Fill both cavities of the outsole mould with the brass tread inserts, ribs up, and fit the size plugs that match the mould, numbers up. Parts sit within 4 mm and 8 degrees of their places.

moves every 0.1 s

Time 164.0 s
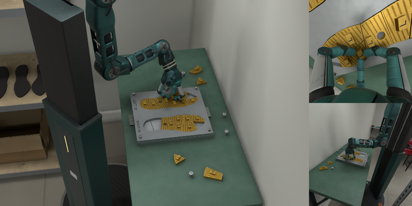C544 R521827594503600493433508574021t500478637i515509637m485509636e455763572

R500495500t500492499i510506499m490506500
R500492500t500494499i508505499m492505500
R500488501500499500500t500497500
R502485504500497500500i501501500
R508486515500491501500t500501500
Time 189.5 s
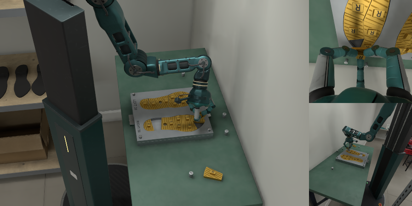C544 R548817555506600502525496597016t500483636i515509637m487508636e483759572

R500505491500491505500i473486472m525487475
R500505496500496503500i473486472m525487475
Ri473486472m525487475
R500502500i472486472m525487475
R500501500i472486472m525487475
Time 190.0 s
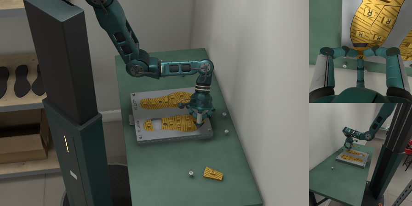C544 R548819552500600503516497599016t500483636i515509637m487508636e485758571

R499501500i472486472m525488475
Ri472486472m525488475
R500500500i472486472m525488475
Ri472486472m525488475
Ri472486472m525488476
Ri472486472m525488476
Ri472486471m525488475
R499500500i472487471m525488475
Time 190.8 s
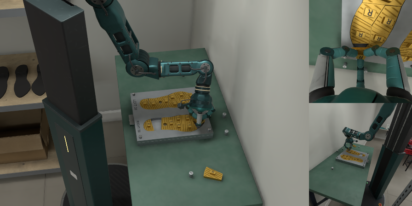C544 R548820552501600503516497599016t500483636i515509637m487508636e484758571

R499503500501499501500i472487471m525488475
R499506501502499503500i472487472m526488476
R499507500t500517488i472487472m526488476
R500507500i472487471m526488475
R500507500i472487471m526488475
